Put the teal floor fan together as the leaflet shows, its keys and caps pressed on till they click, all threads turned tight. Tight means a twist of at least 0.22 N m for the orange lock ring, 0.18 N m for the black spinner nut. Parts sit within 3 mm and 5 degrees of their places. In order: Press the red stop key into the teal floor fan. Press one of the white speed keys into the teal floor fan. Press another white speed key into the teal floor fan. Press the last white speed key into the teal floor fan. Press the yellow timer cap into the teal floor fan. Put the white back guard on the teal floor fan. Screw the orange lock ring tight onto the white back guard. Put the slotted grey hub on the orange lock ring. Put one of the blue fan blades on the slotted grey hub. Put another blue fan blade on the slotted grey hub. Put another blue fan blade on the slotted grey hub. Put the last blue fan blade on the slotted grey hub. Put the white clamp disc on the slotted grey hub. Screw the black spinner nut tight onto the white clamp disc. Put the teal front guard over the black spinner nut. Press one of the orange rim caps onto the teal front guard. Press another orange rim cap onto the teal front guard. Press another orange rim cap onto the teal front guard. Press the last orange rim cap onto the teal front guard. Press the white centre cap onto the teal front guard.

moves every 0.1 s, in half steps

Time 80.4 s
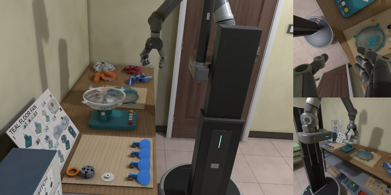C525 R518624647500600499414500551085t500445676i530553678m500553679r470553678e585485626

B460500501
B451500501
B444500500
B440500500
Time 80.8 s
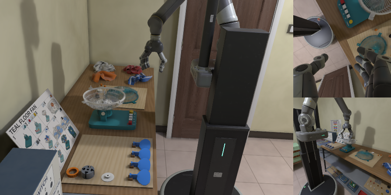C525 R518624626500600500414500551085t500445676i530553678m500553679r470553678e585485605

B439500500
B440500500
B444500500
B451500500
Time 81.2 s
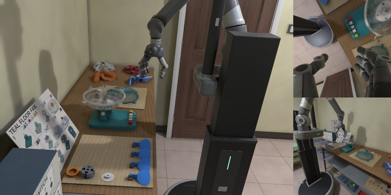C525 R517624599500600500414500551085t500445676i530553678m500553679r470553678e584485579

B461500500
B472500499
B484500500
B495500502
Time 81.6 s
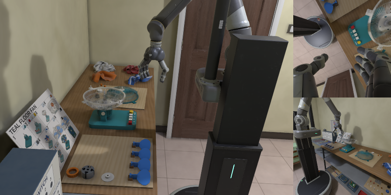C525 R517624585500600500414500551085t500445676i530553678m500553679r470553678e584485566

B501500507
B503500514
B503500523
B504500531
